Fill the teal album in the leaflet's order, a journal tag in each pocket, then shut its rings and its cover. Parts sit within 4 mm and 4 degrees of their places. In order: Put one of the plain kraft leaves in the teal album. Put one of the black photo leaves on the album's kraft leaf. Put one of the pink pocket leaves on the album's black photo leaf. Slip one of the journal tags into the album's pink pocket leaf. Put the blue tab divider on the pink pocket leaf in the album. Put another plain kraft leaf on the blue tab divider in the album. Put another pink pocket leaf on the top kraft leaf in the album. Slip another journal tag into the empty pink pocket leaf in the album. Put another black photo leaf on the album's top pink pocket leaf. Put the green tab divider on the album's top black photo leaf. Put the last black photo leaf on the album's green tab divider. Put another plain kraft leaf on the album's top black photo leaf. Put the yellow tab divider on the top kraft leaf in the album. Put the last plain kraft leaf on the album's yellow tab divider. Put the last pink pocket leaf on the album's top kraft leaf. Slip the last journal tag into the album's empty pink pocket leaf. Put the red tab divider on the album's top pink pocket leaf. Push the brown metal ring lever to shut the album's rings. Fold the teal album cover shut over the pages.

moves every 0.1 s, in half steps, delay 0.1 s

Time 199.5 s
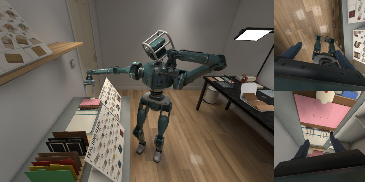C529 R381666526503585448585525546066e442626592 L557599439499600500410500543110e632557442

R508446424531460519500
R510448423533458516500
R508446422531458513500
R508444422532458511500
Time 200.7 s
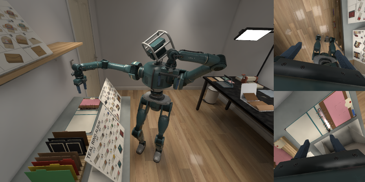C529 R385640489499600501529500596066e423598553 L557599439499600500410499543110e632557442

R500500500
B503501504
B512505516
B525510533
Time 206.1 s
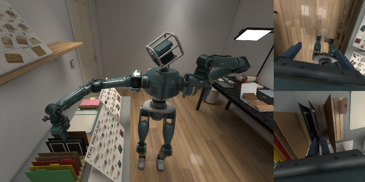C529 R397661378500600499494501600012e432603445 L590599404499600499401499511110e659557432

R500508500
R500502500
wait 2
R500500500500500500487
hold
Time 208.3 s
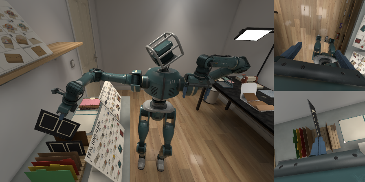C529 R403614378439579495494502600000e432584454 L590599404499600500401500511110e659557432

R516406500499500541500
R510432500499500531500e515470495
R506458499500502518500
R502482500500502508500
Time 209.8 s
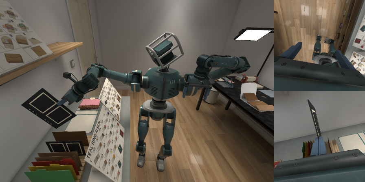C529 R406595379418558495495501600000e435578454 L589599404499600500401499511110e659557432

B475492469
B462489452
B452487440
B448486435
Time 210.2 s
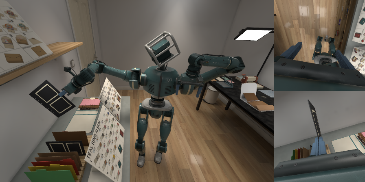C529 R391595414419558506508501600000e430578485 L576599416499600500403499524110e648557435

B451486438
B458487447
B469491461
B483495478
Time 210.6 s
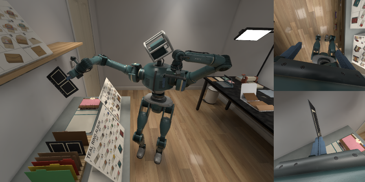C529 R379595462421558518524502597000e428578525 L562598434500600499408500539110e636557440

B493497489
B490493484
R498502498 B479485468
B467477452
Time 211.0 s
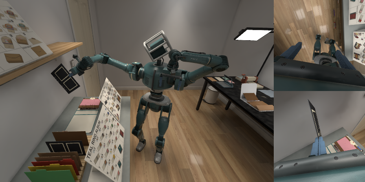C529 R376595477422557524530501596000e428578539 L556599438499600501410499544110e631557442

B460473442
B457472438
B458473440
B464476448
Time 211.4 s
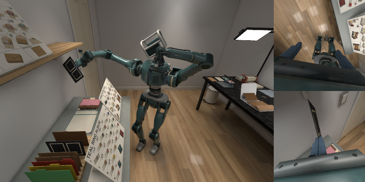C529 R367595533427558537546501589000e430578583 L538599462499600500420500560110e612557451

B473482461
B485490477
hold
hold
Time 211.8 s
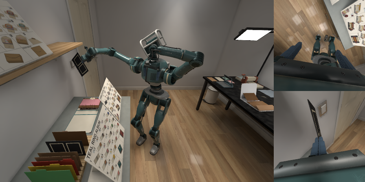C529 R367595558430558542553502585000e434578602 L532598474499600499425500566110e605557457

hold
hold
hold
hold
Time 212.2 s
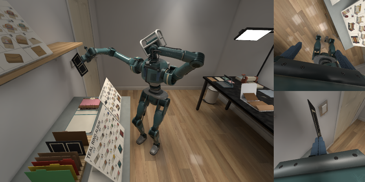C529 R367595556430558542553501585000e434578601 L532598473499600500425500566110e605557456

hold
hold
hold
E506500
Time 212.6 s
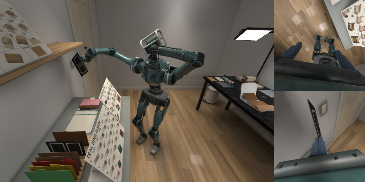C529 R367595556430558543553501585000e434578601 L532599473499600500425499566110e605557456

E528500
E560499
E594498
E619498
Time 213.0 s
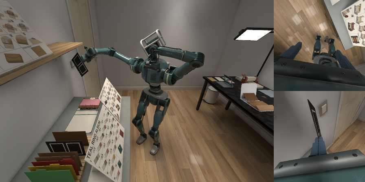C529 R367595556430558543553501585000e434578601 L532599473499600500425499566110e605557456

E630498
E626498
E606498
E573499
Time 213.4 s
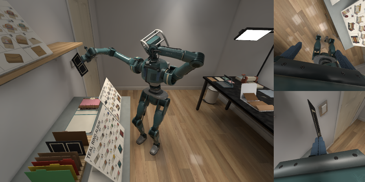C529 R367595556430558543553501585000e434578601 L532599473499600500425499566110e605557456

hold
hold
hold
hold
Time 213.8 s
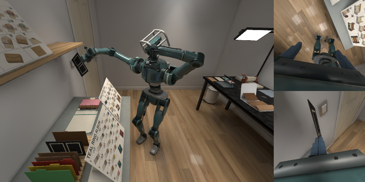C529 R367595556430558543553501585000e434578601 L532599473499600500425499566110e605557456

hold
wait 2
R501500498490502501500
R502502496479506505500
R504506497464510508500
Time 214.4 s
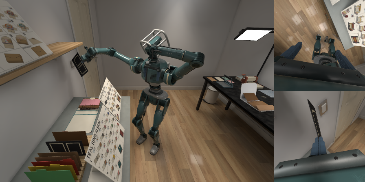C529 R367595556430560540555508583000e434578602 L532599473499600500425499566110e605557456

R505510496451512507500
R503516495442516507500
R504524493438518505500
R504528493437520502500
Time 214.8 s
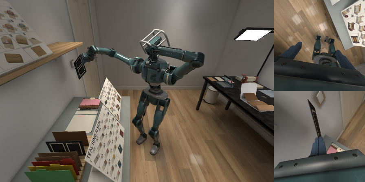C529 R368598555431569520562543566000e433584610 L532599473499600500425499566110e605557456

R504530493439520499500
R504530493438522496500
R504530493439524494500
R505530491440524490500
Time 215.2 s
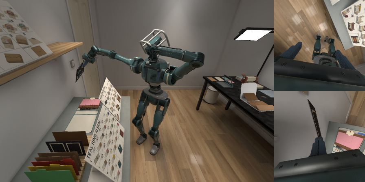C529 R369605553434575497571564529000e434592618 L532599473499600500425499566110e605557456

R505530491441522486500
R507528492442524482500
R507528492443524478500
R507528492444524477500
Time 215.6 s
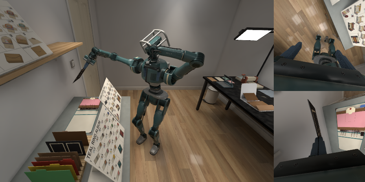C529 R370611551442577474581557489000e436599625 L532599473499600500425499566110e605557456

R506528494445524472500
R507528495447524469500
R507528495449522468500
R508526493451522464500
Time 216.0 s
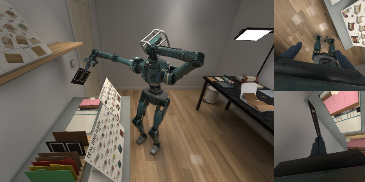C529 R372617550453575453586526456000e440605632 L532599473499600500425499566110e605557456

R508526493453522461500
R508524493454520459500
R507524495456520455500
R507526495460518453500
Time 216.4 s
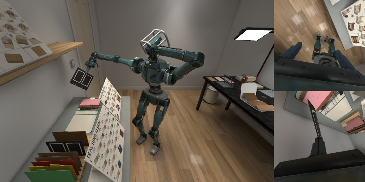C529 R374622548467567434579481441000e442608636 L532599473499600500425499566110e605557456

R507526495461516451500
R509526496463516450500
R509530496466514450500
R509546496470510451500
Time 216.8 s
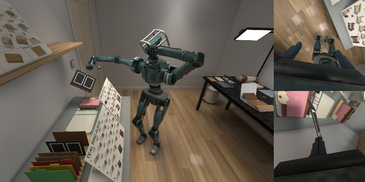C529 R375629547482557420557439445000e444610637 L532599473499600500425499566110e605557456

R508562498474508456500
R505582498480506462500
R505596498482504465500
R505600498484504466500
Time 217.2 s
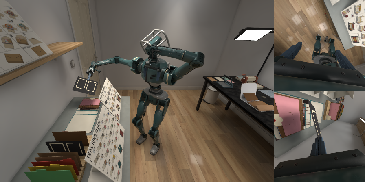C529 R377646547494546412532417454000e443610636 L532599473499600500425499566110e605557456

R505600498486504467500
R505596498488502468500
R505590498489502471500
R503568499490502476500
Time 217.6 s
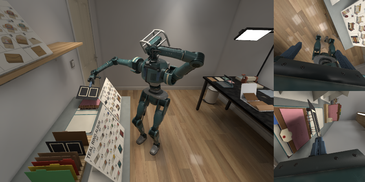C529 R378667547503538408510408462000e437612627 L532599473499600500425499566110e605557456

R503544499492502485500
R503520499498500492500
hold
hold
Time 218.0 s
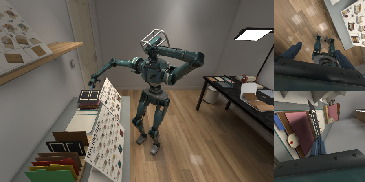C529 R378673546505535407503406465000e434614623 L532599473499600500425499566110e605557456

hold
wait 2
R498500499
hold
hold
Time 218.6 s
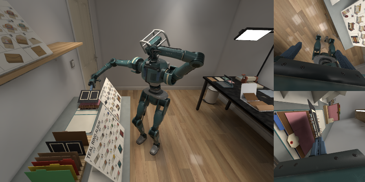C529 R378673546505535407503407465000e434614623 L532599473499600500425499566110e605557456

hold
R501502498
R502506496
R501512494501502498500
R502516492503502499500
R501518494
